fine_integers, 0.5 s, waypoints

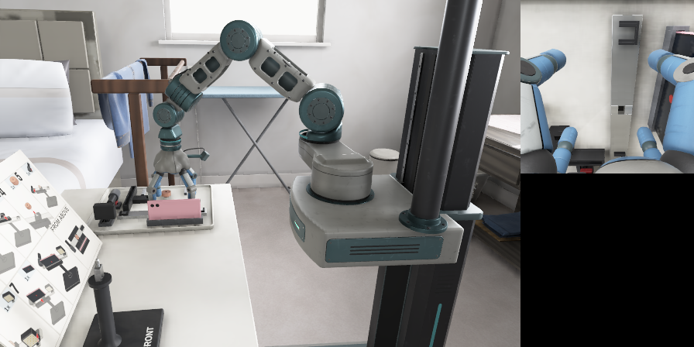R 484 -276 49, 1 0 -100, 67 74 0, 132, tips 0 -76 158, 75 0 157, 0 75 157, -75 0 157. Base. Camera 324 803 533, -9 -93 -35, -100 9 2
48404,-27611,4909,11304,29251,46,13207,0,-7582,15762,7525,0,15739,0,7525,15739,-7530,0,15738,0,0,0

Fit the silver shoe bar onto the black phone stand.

48388,-28273,2350,10953,29432,-65,13238,0,-7512,15744,7600,0,15791,0,7601,15791,-7602,0,15791,3,0,2
